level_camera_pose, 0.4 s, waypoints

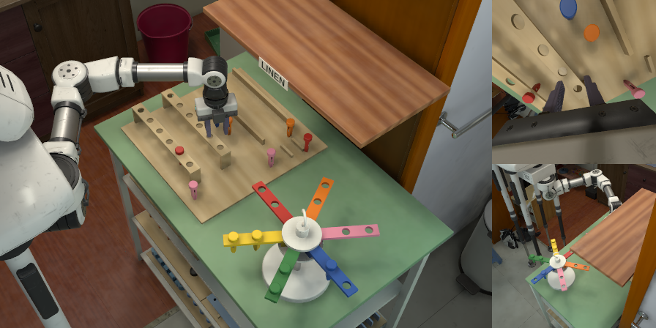R -72 1300 1189, 0 100 0, 98 0 22, 38. Camera 1411, 1 77 63, 100 -1 0
R482825547500600500598500522038

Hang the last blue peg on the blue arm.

R480826576500600500593500538038
